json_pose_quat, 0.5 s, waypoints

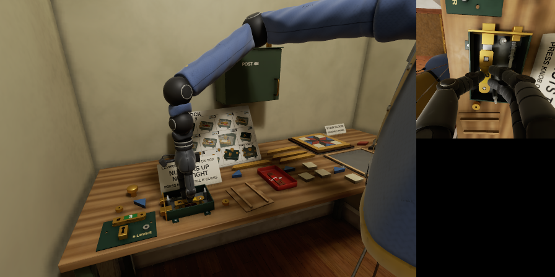R 646 38 55, -5 3 -100, 86 -51 -5, 6, tips 0 -13 176, 15 15 178, -15 15 178. Base. Camera 160 427 484, 66 -68 -34, -73 -68 -5
{"arm": {"position": [0.646, 0.038, 0.055], "rotation": [0.023, -0.868, -0.496, 0.014], "gripper": 0.006, "thumb": [0.000, -0.013, 0.176], "index": [0.015, 0.015, 0.178], "middle": [-0.015, 0.015, 0.178]}, "base": [0.000, 0.000, 0.000]}

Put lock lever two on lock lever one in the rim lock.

{"arm": {"position": [0.646, 0.037, 0.037], "gripper": 0.000, "thumb": [0.000, 0.025, 0.150], "index": [0.015, -0.016, 0.161], "middle": [-0.015, -0.015, 0.162]}}
